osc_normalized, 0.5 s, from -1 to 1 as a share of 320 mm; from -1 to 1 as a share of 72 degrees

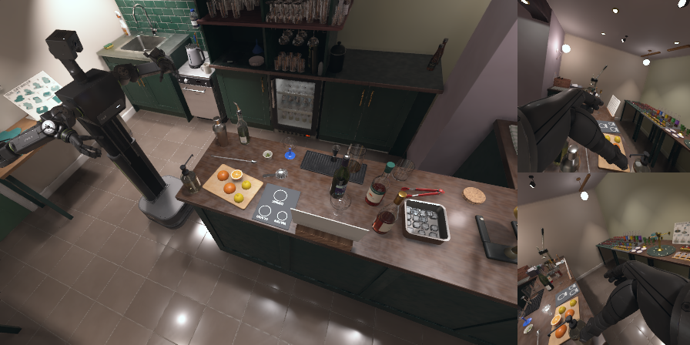R 476 -291 440, 63 60 -50, 69 -72 1, 81, tips 13 -10 103, 18 89 104, 3 90 105, -11 90 102, -24 88 86. L 486 201 484, 41 -79 -46, -91 -29 -31, 81, tips 13 10 103, 18 -89 104, 3 -90 105, -11 -90 102, -24 -88 86. Base. Camera 1525 -624 1141, -35 51 -79, 89 44 -10

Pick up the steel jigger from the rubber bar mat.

[0.001, 0.001, 0.000, 0.000, 0.000, 0.000, -1.00, 0.000, 0.000, 0.000, 0.000, 0.000, 0.000, 0.000, 0.000, 0.000, 0.000, 0.000, 0.000, 0.000, 0.000, 0.000, 0.001, 0.001, 0.000, 0.000, 0.000, 0.000, -1.00, 0.000, 0.000, 0.000, 0.000, 0.000, 0.000, 0.000, 0.000, 0.000, 0.000, 0.000, 0.000, 0.000, 0.000, 0.000, -0.011, 0.459, -0.117]
